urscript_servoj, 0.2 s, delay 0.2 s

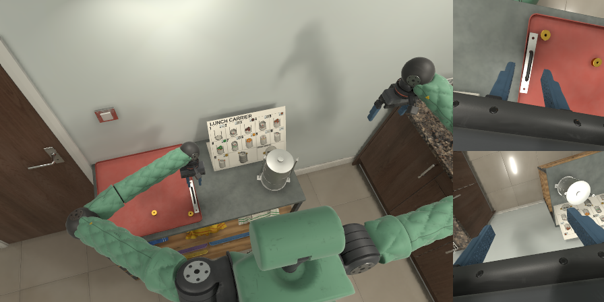R joints 169 83 -132 122 -63 116 -138, 473 -510 695, 0 0 -100, 0 100 0, 110. L joints 61 49 -78 117 84 -96 65, 592 183 184, -29 0 -96, 3 100 0, 41. Torso joints 884. Base. Camera -71 227 1611, 49 -14 -86, -23 -97 3
servoj([2.9526, 1.4514, -2.3082, 2.1247, -1.0980, 2.0257, -2.4143]) # right
rq_move(0) # right
servoj([1.0688, 0.8525, -1.3619, 2.0354, 1.4662, -1.6788, 1.1357]) # left
rq_move(161) # left
set_torso([0.884])
set_base([0.000, 0.000, 0.0000])

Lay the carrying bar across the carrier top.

servoj([2.9533, 1.4518, -2.3078, 2.1245, -1.0977, 2.0270, -2.4145]) # right
servoj([0.9992, 0.8493, -1.4032, 1.9560, 1.4232, -1.6115, 1.1004]) # left
set_base([0.000, 0.000, -0.0004])
